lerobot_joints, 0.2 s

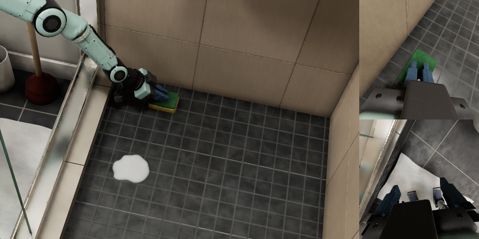R joints -39 67 -27 102 1 10 25, 298 0 313, 0 0 -100, 0 -100 0, 94. L joints 67 99 28 28 0 -15 -25, 188 718 142, 30 65 -70, 91 -41 0, 14. Torso joints 18. Camera 1151 -13 1766, -43 37 -82, 55 83 8
{"right_j1.pos": -38.9, "right_j2.pos": 66.6, "right_j3.pos": -26.6, "right_j4.pos": 102.2, "right_j5.pos": 0.9, "right_j6.pos": 10.1, "right_j7.pos": 25.0, "right_grip.pos": 100, "left_j1.pos": 67.2, "left_j2.pos": 99.0, "left_j3.pos": 27.7, "left_j4.pos": 27.8, "left_j5.pos": 0.0, "left_j6.pos": -15.0, "left_j7.pos": -25.0, "left_grip.pos": 15, "t1.pos": 17.6}

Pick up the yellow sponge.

{"right_j1.pos": -39.0, "right_j2.pos": 66.6, "right_j3.pos": -26.6, "right_j4.pos": 102.2, "right_j5.pos": 0.9, "right_j6.pos": 10.2, "right_j7.pos": 25.0, "right_grip.pos": 100, "left_j1.pos": 65.7, "left_j2.pos": 92.1, "left_j3.pos": 20.7, "left_j4.pos": 39.0, "left_j5.pos": 26.3, "left_j6.pos": -16.5, "left_j7.pos": -38.1, "left_grip.pos": 15, "t1.pos": 17.3}
